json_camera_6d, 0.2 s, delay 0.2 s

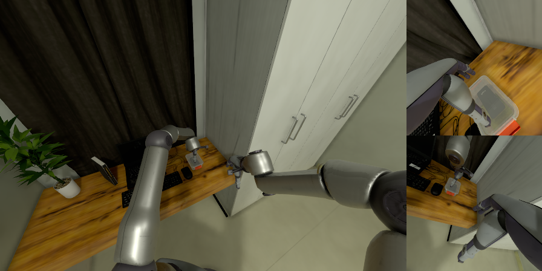R 150 194 675, 0 80 60, -16 -60 79, 106, tips 16 -12 136, 28 115 137, 6 116 138, -18 116 134. L -75 141 1008, -1 76 65, 26 63 -73, 106, tips 17 12 136, 28 -115 137, 6 -116 138, -18 -116 134. Camera 803, 0 -80 -61
{"right": {"position": [0.150, 0.194, 0.675], "rotation": [-0.988, 0.094, -0.124, -0.155, -0.598, 0.787], "gripper": 0.106, "thumb": [0.016, -0.012, 0.136], "index": [0.028, 0.115, 0.137], "middle": [0.006, 0.116, 0.138], "ring": [-0.018, 0.116, 0.134]}, "left": {"position": [-0.075, 0.141, 1.008], "rotation": [0.965, -0.165, 0.205, 0.263, 0.629, -0.731], "gripper": 0.106, "thumb": [0.017, 0.012, 0.136], "index": [0.028, -0.115, 0.137], "middle": [0.006, -0.116, 0.138], "ring": [-0.018, -0.116, 0.134]}}

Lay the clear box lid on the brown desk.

{"right": {"position": [0.150, 0.194, 0.675], "rotation": [-0.988, 0.094, -0.124, -0.155, -0.598, 0.786], "gripper": 0.106, "thumb": [0.016, -0.012, 0.136], "index": [0.028, 0.115, 0.137], "middle": [0.006, 0.116, 0.138], "ring": [-0.018, 0.116, 0.134]}, "left": {"position": [-0.073, 0.143, 1.004], "rotation": [0.999, -0.027, -0.028, 0.000, 0.710, -0.704], "gripper": 0.106, "thumb": [0.017, 0.012, 0.136], "index": [0.028, -0.116, 0.137], "middle": [0.005, -0.116, 0.138], "ring": [-0.018, -0.116, 0.134]}}
